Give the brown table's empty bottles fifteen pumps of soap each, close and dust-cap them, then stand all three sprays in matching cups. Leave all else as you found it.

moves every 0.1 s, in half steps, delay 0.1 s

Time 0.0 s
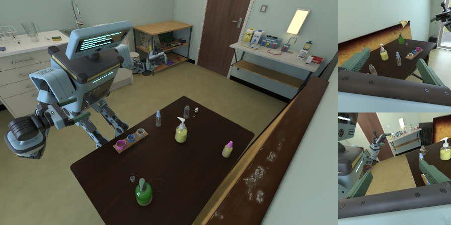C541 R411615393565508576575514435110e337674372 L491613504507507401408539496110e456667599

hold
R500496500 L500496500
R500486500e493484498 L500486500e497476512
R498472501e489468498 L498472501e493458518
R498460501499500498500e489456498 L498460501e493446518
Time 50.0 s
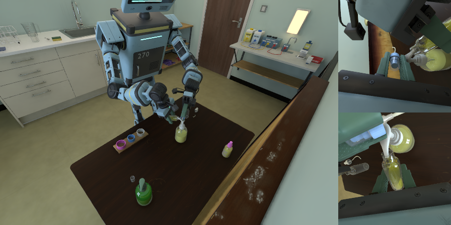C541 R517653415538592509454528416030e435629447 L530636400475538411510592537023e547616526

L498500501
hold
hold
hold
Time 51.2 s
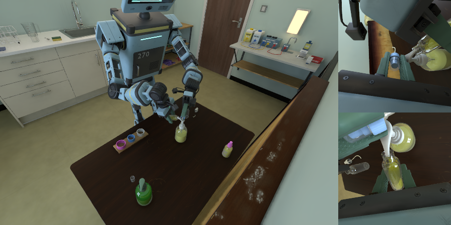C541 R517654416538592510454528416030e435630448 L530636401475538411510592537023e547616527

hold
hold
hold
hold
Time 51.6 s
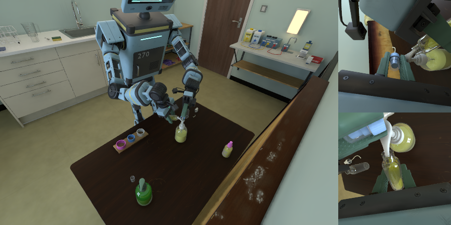C541 R517654416538592510454528416030e435630448 L530636401475538411510592537023e547616527

hold
hold
R497500502 L500498500
R492500506 L500492500
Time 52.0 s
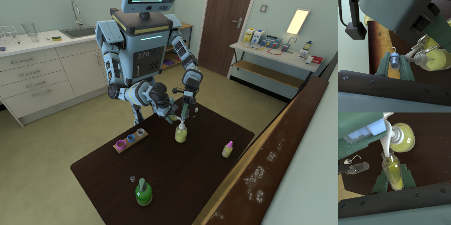C541 R517654416538592510454528416030e435631448 L530636401475538411510592537023e547616527

R484502509 L501484504503500500500
R473504514500498500500 L504474509504500499500e521486505
R456506522500492500500 L513462525510498500500
R440508524499486498500 L522454544517496503500
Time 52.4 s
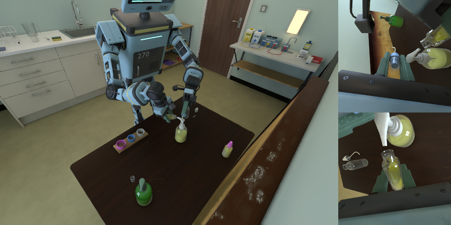C541 R511654419538592510456527414030e429634449 L531631403476542412510591541023e552613528

R438510520495474496500 L523448562521494505500
R445510516491458494500 L518444576521494505500
R470508507486440491500 L507446581517496503500
R496504501483424487500e492486489 L492454580513498501500e545488539
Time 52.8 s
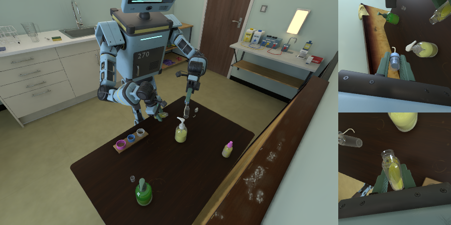C541 R500656422539591515485522404030e417635448 L534619418478553418505585553023e563611536

R513498498480414483500 L473468579511498502500e535494534
R523492498477410479500 L456484576510496503500e522504526
R524486502476408478500 L441508572514496502500e509514519
R520478507477408475500 L433524571517496503500e499518508
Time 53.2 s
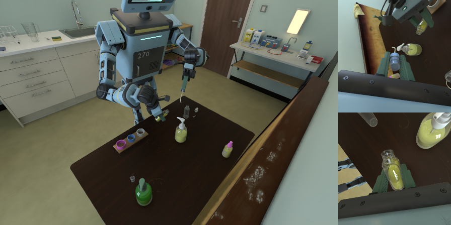C541 R504654422538589526551504414030e420630445 L526615435480559422502580560023e569611542

R517476510480416473500 L433532564517494503500e492520503
R514480509484428475500 L443532554516494501500e489516498
R510484507487448482500 L457522539511496502500e489510495
R506492505492468489500 L473514524508498501500
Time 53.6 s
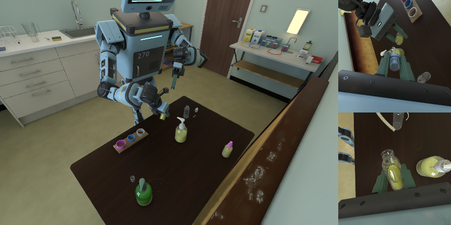C541 R507650424537586535586482453030e424626442 L514620447482567427498573568023e567615542

R502498503496486495500 L487508512
R500498500499496498500
hold
R500500500
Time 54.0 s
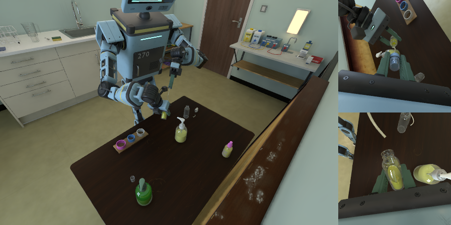C541 R507650424537586536589479459030e424626442 L512621448482568429498572569023e567615542

hold
hold
R500498500
R500496500 L502498499
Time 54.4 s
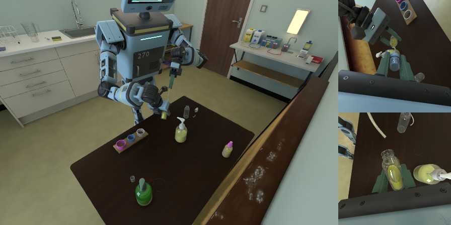C541 R508649424537586536589479459030e424626442 L512621448482568429498572569023e567615542

hold
hold
hold
hold
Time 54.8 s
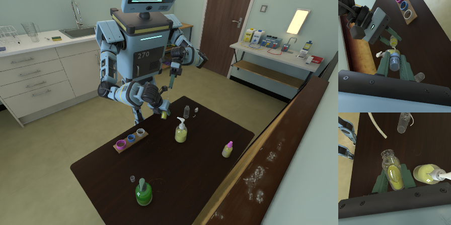C541 R508649424537586536589479459030e424625442 L512621448482568429498572569023e567615542

hold
hold
hold
hold
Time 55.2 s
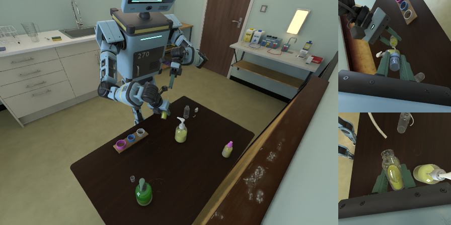C541 R508649424537586536589479459030e424625442 L512621448482568429498572569023e567615542

L499502496505504504500
L499504488510510507500
L500506483513512508500
L500510480513512508500
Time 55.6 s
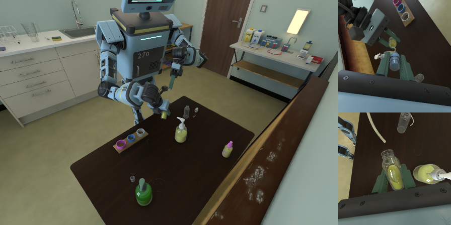C541 R508649424537586536589479459030e424625442 L512622446476572435499567574023e566613540

L497512480509508506500
L496516481
L495518479495496496500
L494522478490492493500
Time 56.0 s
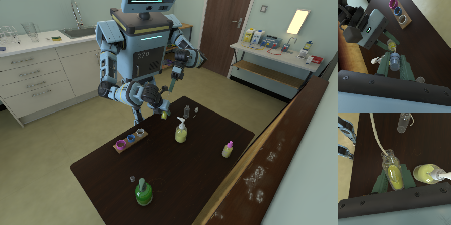C541 R508649424537586536589479459030e424625442 L512625441473573437500565576023e563614537

L491528477487488492500
L488532477484486492500
L487528475486490495500
L490526475493496498500
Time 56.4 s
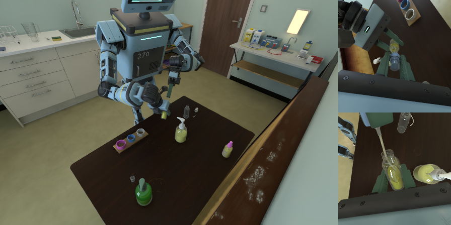C541 R508649424537586536589479459030e424625442 L509632436482567428498573569023e559619537

L496520478
L499512486e495496494
L501506492
hold
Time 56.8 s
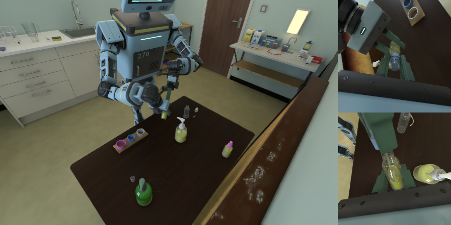C541 R508649424537586536589479459030e424625442 L509635432483567428498573568023e557619535

L500500500
hold
hold
hold
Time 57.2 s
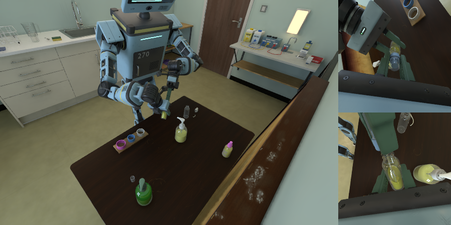C541 R508649424537586536589479459030e424625442 L509635432483567428498573568023e557619535

hold
hold
hold
hold
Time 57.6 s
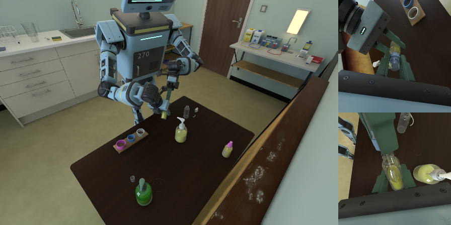C541 R508649424537586536589479459030e424625442 L509635432483567428498573568023e557619535

L502506496501512512500
L504510492501522522500
L506510491500516517500
L501506492498506507500
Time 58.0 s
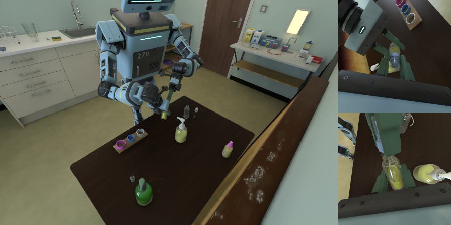C541 R508649424537586536589479459030e424625442 L510636431469565430497573569023e559620537

R500500500 L496504495
L496504498
L496502498
L494502499
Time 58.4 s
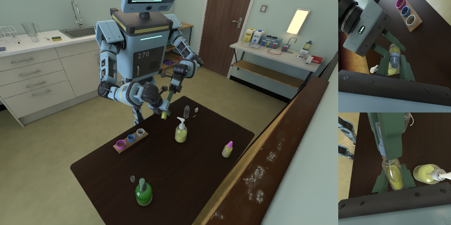C541 R508649424537586536589479459030e424625442 L509637430468564430497573568023e558620537

L494500499
L494500499
L494500502502500499500
L496502501
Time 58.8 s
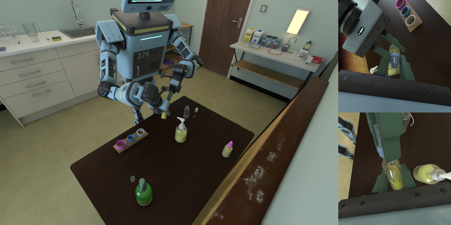C541 R507649424537586536589479459030e424625442 L508637430469565430498573568023e557620536

L496500498499498498500
L496498495500498497500
L496498495499496496500
L498500497498494494500
